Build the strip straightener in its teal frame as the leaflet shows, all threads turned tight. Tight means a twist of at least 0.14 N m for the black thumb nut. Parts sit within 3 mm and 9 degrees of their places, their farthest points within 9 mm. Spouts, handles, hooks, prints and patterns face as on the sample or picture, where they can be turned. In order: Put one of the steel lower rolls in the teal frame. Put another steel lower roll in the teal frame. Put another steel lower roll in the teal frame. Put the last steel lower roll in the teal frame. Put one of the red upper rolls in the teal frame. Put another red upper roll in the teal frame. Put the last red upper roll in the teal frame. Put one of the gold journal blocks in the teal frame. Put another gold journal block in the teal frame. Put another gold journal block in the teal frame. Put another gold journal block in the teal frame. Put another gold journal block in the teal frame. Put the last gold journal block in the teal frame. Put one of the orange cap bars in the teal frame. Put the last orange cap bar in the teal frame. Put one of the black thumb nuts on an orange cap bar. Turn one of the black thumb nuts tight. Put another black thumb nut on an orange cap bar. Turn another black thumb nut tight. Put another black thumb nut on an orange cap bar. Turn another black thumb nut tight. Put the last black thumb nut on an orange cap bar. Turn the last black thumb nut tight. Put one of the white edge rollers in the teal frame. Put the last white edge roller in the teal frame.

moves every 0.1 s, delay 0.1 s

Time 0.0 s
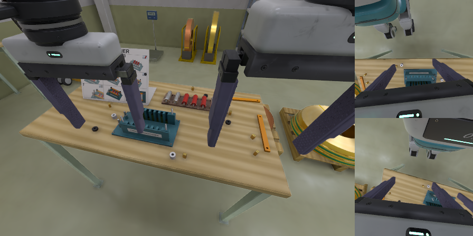C546 R537546281500600500400500510128e609493267 L469556299500600500400500510128e397501280

hold
B500500503
B500500511
B500500523
B500500534
R499500500 L499500500 B500500544
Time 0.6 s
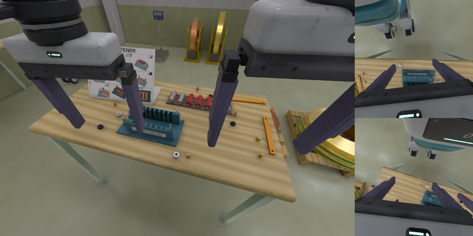C546 R537546281500600500400500510128e610493265 L469556299500600500400500510128e398501282

B500500553
B500500560
L499500499 B500500566
B500500572
R499500500 B500500575
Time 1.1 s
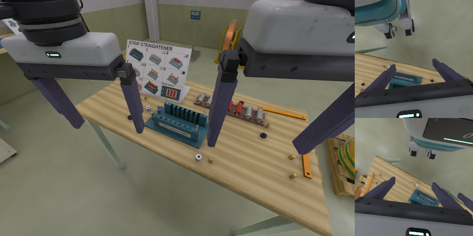C546 R537547281500600500400500510128e611493264 L468556298500600500400500510128e398501283

B500500576
B500500576
L500500500 B500500575
B500500571
B500500566
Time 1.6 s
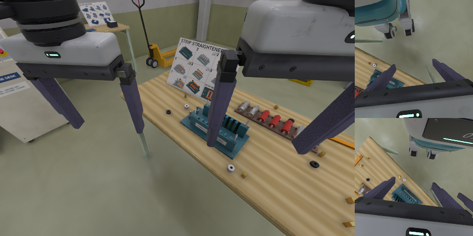C546 R537547281500600500400500510128e610493264 L468556298500600500400500510128e398501283

B500500559
B500500551
R501500500 L501500500 B500500542
B500500532
B500500521
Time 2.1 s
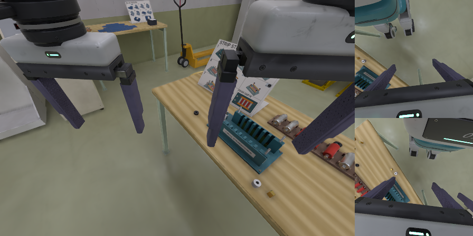C546 R537546281500600500400500510128e610493265 L469556299500600500400500510128e397501281

B500500510
R501500500 L501500501 B502500498
B508500484
B515500471
B522499460
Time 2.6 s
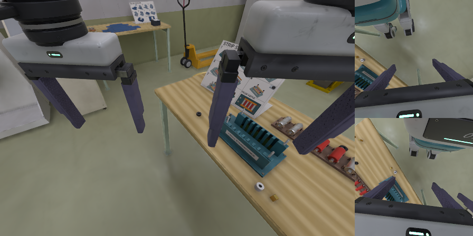C546 R537546281500600500400500510128e609493267 L469556299500600500400500510128e396501279

B528499449
R501500500 L501500500 B533498440
B536498433
L501500501 B538497429
B539497427
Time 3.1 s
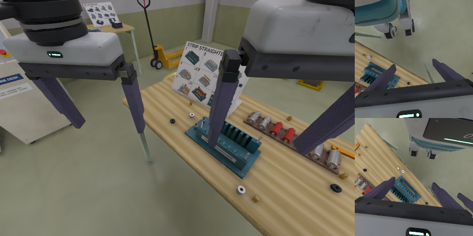C546 R537546281500600500400500510128e608493267 L469556299500600500400500510128e395501275

L501500500 B538497427
B536498430
B534498436
R500500499 B530498445
B525499454
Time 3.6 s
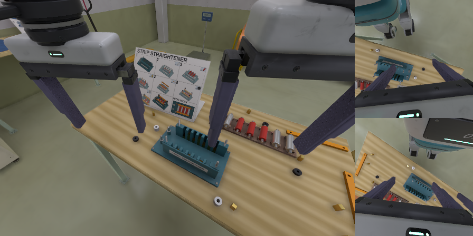C546 R537546281500600500400500510128e608493267 L469556299500600500400500510128e396500276

B518500465
B512500478
B505500491
R499500500 L498500499
hold
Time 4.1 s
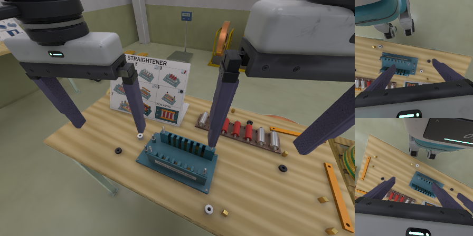C546 R537547281500600500400500510128e609493266 L469556299500600500400500510128e397500280

hold
hold
R501502505500500500460 L497502501
R502505511500501500460 L491506501
R504515526500503500460 L479516502
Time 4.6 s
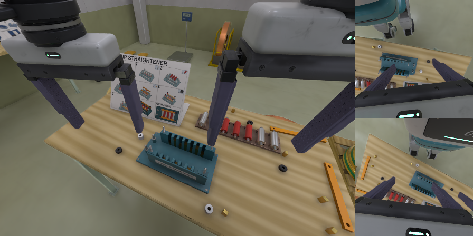C546 R537547283500600500400500510128e609493267 L467557299500600500400500510128e396501280

R506525540500505500500 L467525503
R507533546500505500460 L460531504
R507536547501505500460e498518514 L458534504
R508538547501505500466e496518514 L458534504
R508538547501505500500e494519515 L459534504
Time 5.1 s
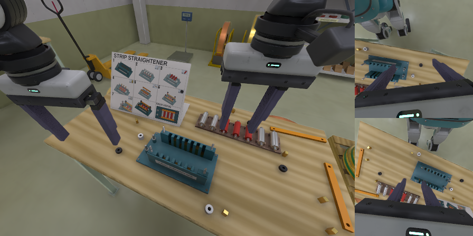C546 R541563305500600499402500519043e609502274 L448572301501600500400501510128e382515271

R508539548501505500500 L460532504
R507539548501505500500 L464527503
R508538547501505500500 L475518502
R508538548502506500500 L487509501
R508539548502506500500e482521516 L495503501
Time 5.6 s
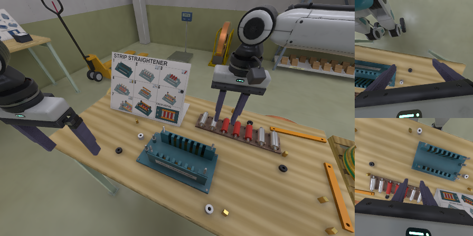C546 R545585331500600499404500528041e604514283 L430586302501600500400501510128e372528256

R507539548501505500500e477520516 L499500501500500501500
R506538548501505500500
R507538546502505500500
R506537540502504500500
R504534531502503500500
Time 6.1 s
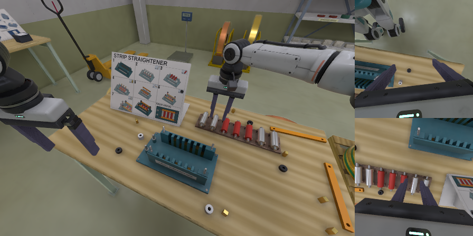C546 R550606356500600499407500537041e590528292 L429587302500600500400500510128e372528255

R502522518
R500509508501501500500
R499503503
hold
R500501501
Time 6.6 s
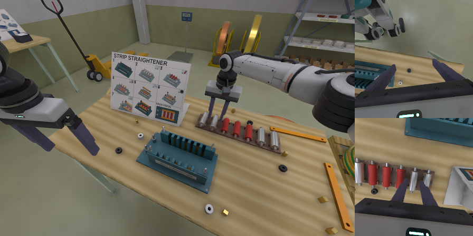C546 R550615363500600499408500540041e581536295 L430587302500600500400500510128e372528256

hold
hold
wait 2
R501505500500500500497
R501510500
R501515501
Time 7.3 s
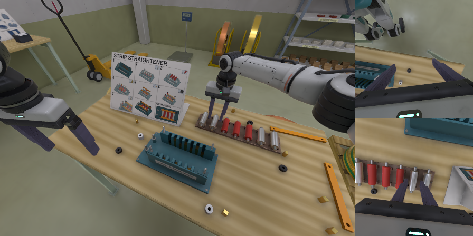C546 R551616363500600500408500540041e581537295 L430587302500600500400500510128e372528256

R501517502
R501513501
R500508500
R500504501
hold
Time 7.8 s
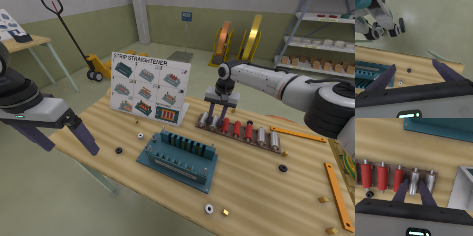C546 R551623363500600500408500540038e579541295 L430587302500600500400500510128e372528255

R500501500
R500500499500500500462
hold
hold
hold
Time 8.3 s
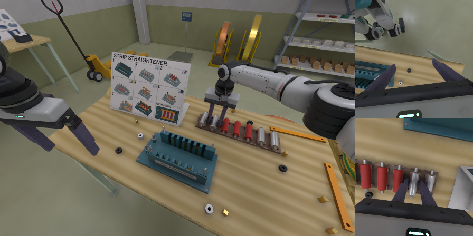C546 R551623363500600500408500540038e579541295 L430587302500600500400500510128e372528256

hold
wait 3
R500497500
R500492500
R499480500e504485499
R498468496
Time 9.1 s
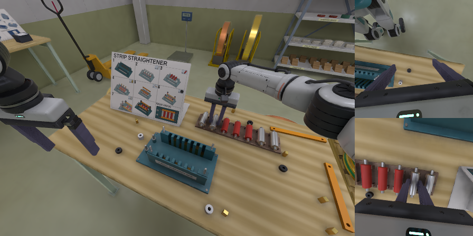C546 R551623363500600500408500540028e580541295 L430587302500600500400500510128e372528255

R494459486
R489457475
R484459466
R481463460e522471488
R478470455
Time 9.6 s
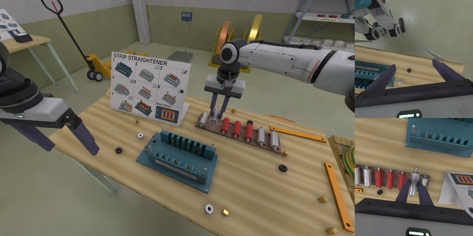C546 R546602353500600500408500540028e590527292 L430586302500600500400500510128e372528255

R477477451
R476486449
R476493448499501500500e507489494
R476498448e502489496
R477501452e499492498
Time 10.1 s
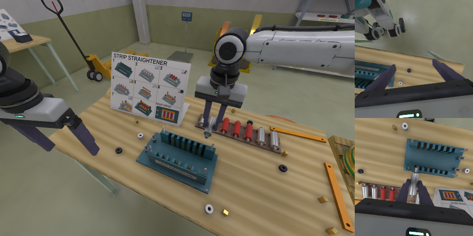C546 R534592327500600501408500540028e597517287 L430587302500600500400500510128e372528255

R481510462e497499501
R487518475e497504503
R494525487 L500500500
R498527496
R499520499
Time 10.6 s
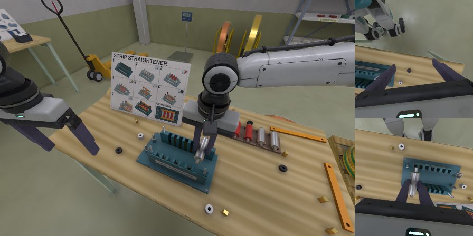C546 R526599309500600500409500540028e596517288 L430587302500600500400500510128e372528255

R499510500
R500503500
R500501500
hold
hold
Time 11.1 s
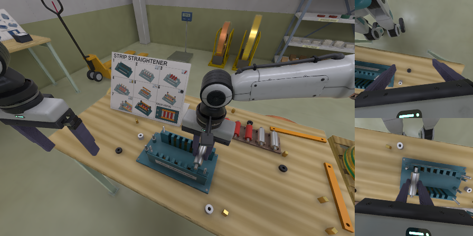C546 R525606309500600500408500540028e595521289 L430587302500600500400500510128e372528255

hold
R500499500
R501500499
R501501499
R500501500
R500502500501500500500
R500503500
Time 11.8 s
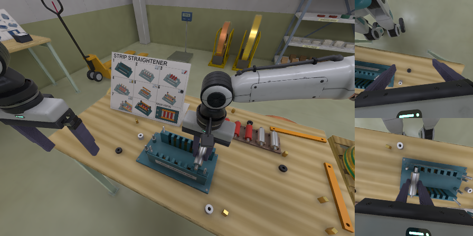C546 R526607309500600500408500540028e596521289 L429587302500600500400500510128e372528255

R500503499
R500503499
R500504500
R500504500
R500504500
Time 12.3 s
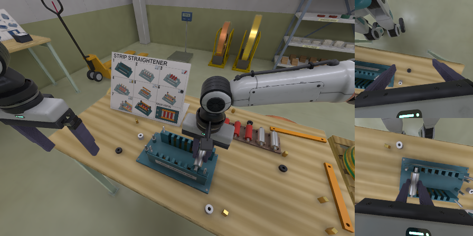C546 R526609309500600501408500540028e596522289 L430587302500600500400500510128e372528255

R500504500
R500505500
R500505500
R500504500
R500504500
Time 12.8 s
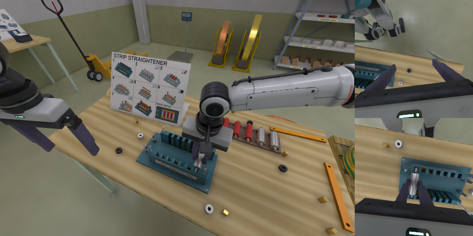C546 R526613309500600500408500540028e595524290 L430587302500600500400500510128e372528255

R500504500
R500504500
R500504500
R500504500
R500504500
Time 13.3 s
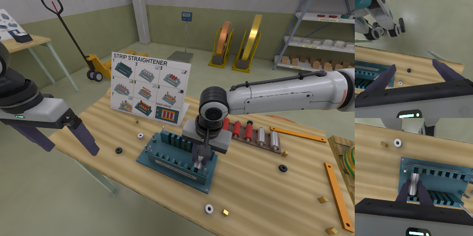C546 R526615309500600501408500540028e595526290 L430587302500600500400500510128e372528255

R500504500
R500504500
R500505500e497500501
R500505500
R500504500
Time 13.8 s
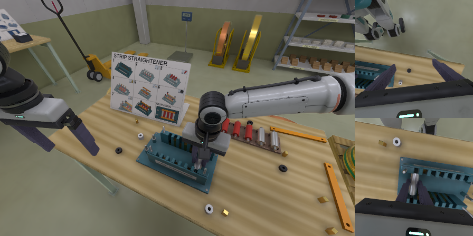C546 R526619309500600501408500540028e594527290 L429587302500600500400500510128e372528255

R500504499
R499505499500500500510
R499503500500500500507
R500501500
hold
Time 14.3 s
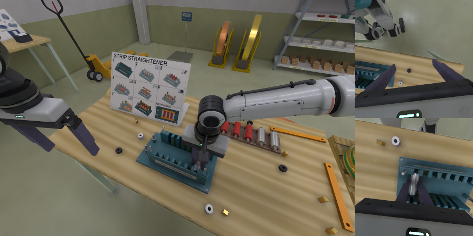C546 R526621309500600500408500540028e594528291 L429587302500600500400500510128e372528255

hold
R500500500500500500500
hold
hold
R500496500
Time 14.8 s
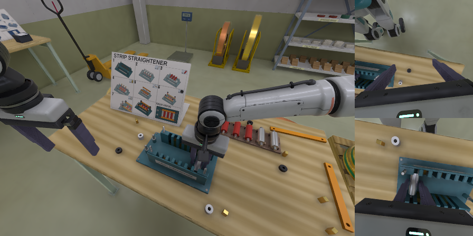C546 R526621309500600500408500540035e594529291 L430587302500600500400500510128e372528255

R500490500
R500476500
R501462501500500500506
R502455508e506475493
R504456517500500501500
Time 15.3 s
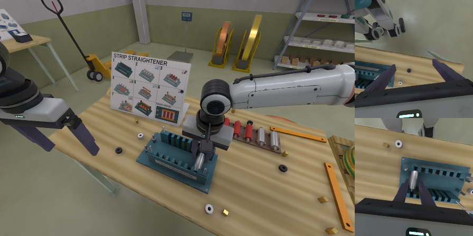C546 R526608309500600501408499540035e596524289 L430587302500600500400500510128e372528255

R507467533501500502500
R510481547501500503500
R512494556501500504500
R512503559502500504500e492510506
R512512558502500503500e485512509
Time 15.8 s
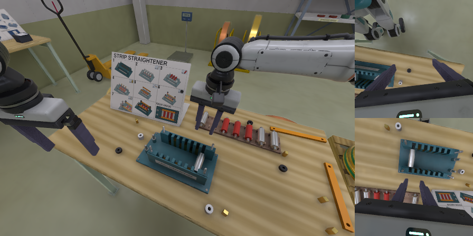C546 R531596332494600502409494540041e597520288 L430586302500600500400500510128e372528255

R511519556503499503500
R511527555503499503500
R511531552503500503500
R509530542502500503500
R506526532502500502500
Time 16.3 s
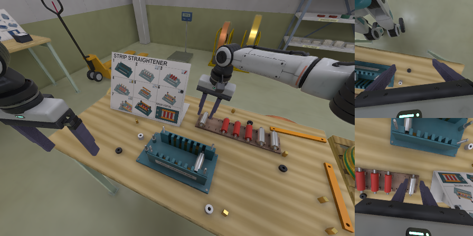C546 R537608361487599504409487539041e585532294 L430587302500600500400500510128e372528255

R503518518
R501509507
R500504502
hold
hold
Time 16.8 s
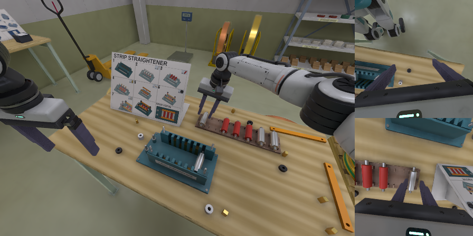C546 R538615368486599505409485539041e577539296 L430587302500600500400500510128e372528255

R500501501
hold
hold
hold
R500505500
R501510501
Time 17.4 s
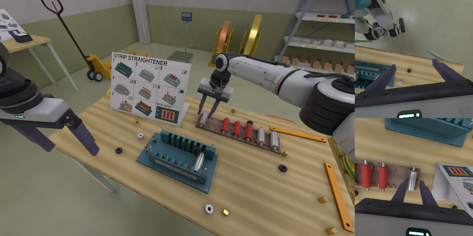C546 R538615368486599506409485539041e577539296 L430587302500600500400500510128e372528255

R501515502
R502517503
R501514502
R500509501
hold
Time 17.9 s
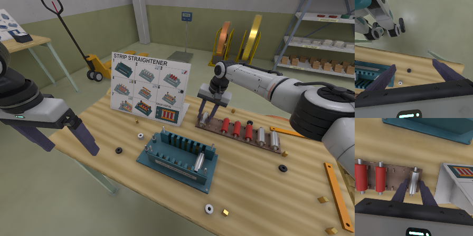C546 R539623369486599505409485539041e574543296 L430587302500600500400500510128e372528255

R501502500
R501501500501500500460
hold
hold
hold
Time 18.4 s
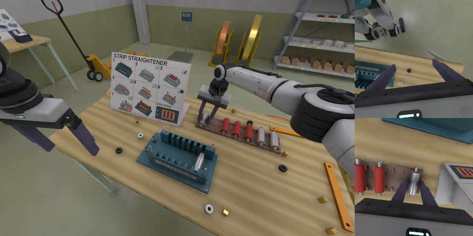C546 R539624369486599506409485539041e575544296 L430587302500600500400500510128e372528255

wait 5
R499499500
hold
R498499500
hold
hold
R498495500
R498489500
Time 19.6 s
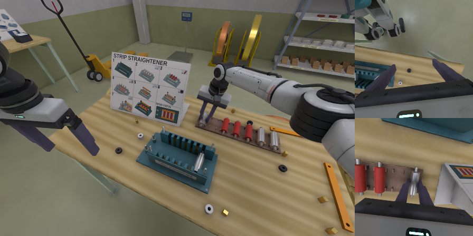C546 R539624369487599506409485539028e574544296 L429587302500600500400500510128e372528255

R498476499e505482502
R497465494500500500500e511475501
R494458482499501499500
R487460468499500498500
R481472456498500497500
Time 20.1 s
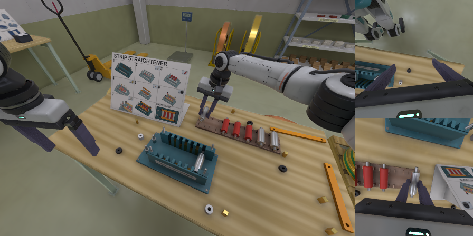C546 R537611365487599506409486539028e580535295 L430587302500600500400500510128e372528255

R477485447497500496500e517481493
R476494444498500496500e512483494
R476498444498500496500e506487496
R476499443497501496500e500489498
R476499444497501497500e494489500
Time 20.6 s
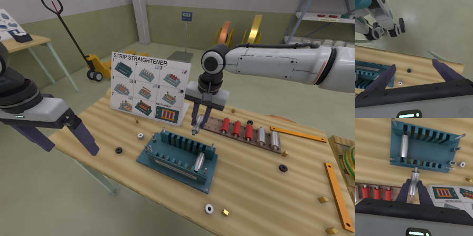C546 R525603338494600504408493540028e589524292 L429586302500600500400500510128e372528255

R479501452497500497500e492492501
R483504462498500497500e490495502
R490506477
R495506490
R498504497
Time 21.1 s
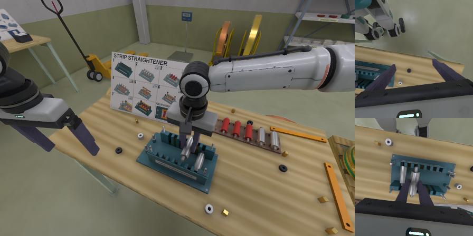C546 R515604315500600501409500540028e585520293 L430587302500600500400500510128e372528255

R499503499
hold
hold
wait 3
R501499500
R502500500499500500500
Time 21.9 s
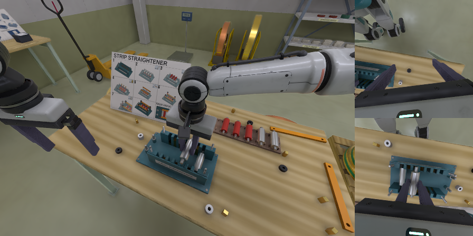C546 R514606314500600500409500541028e585521293 L430587302500600500400500510128e372528255

R502501501
R501501501
R500502500
R500503499
R500503499
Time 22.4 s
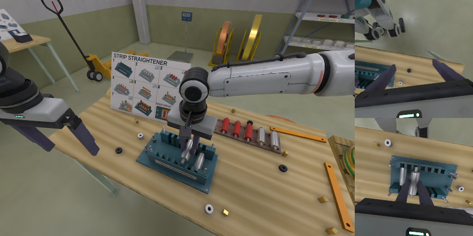C546 R515607314500600500409500541028e585522293 L430587302500600500400500510128e372528255

R500503500
R500504500
R500505500
R500505500
R500504500
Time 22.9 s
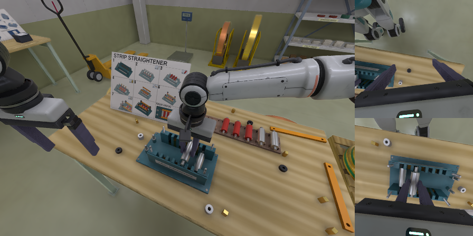C546 R515610314500600499409500541028e585524293 L430587302500600500400500510128e372528255

R500504500
R500504500
R500504499
R500504499
R500505500
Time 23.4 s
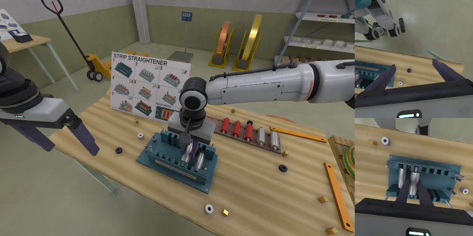C546 R515613314500600500409500540028e585525294 L430587302500600500400500510128e372528255

R500505500
R500504500
R500504500
R500504500
R500504500
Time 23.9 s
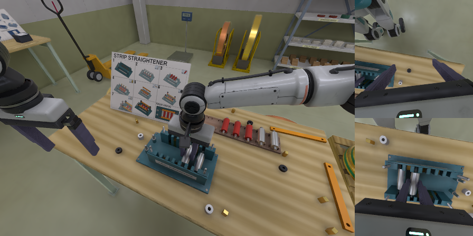C546 R515616314500600500409500540028e584527294 L430587302500600500400500510128e372528255

R500504500
R500504499
R500504500
R500504500
R500504500
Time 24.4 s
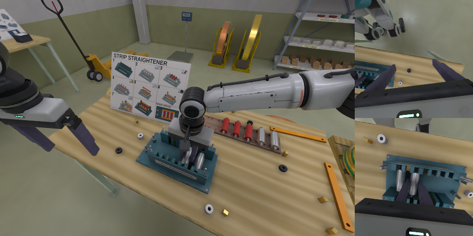C546 R515619314500600500409500540028e584529294 L430587302500600500400500510128e372528255

R500505500500500500510e496500501
R500504500500500500508
hold
hold
hold
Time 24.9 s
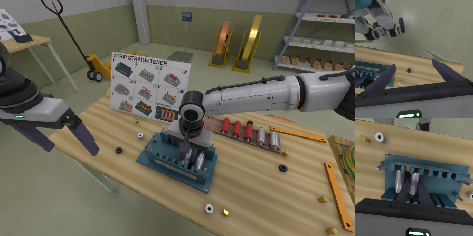C546 R515622314500600500409500540029e583529294 L430587302500600500400500510128e372528255

hold
hold
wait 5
R501496500
R501490500
R500475500
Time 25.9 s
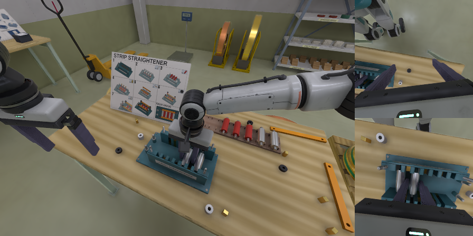C546 R515621314500600500409500540036e584529294 L430587302500600500400500510128e372528255

R501461500500500499503
R507455502
R516456505e517475490
R532467511
R546481516
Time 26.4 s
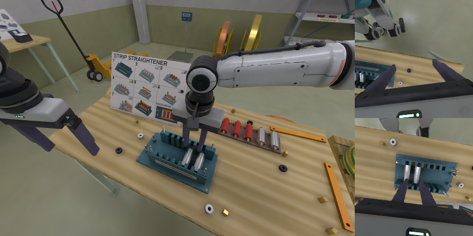C546 R521599316500600500409500540039e588519291 L430587302500600500400500510128e372528255

R554493518
R557498519500499500500
R558500519e533502480
R558501519
R557501520
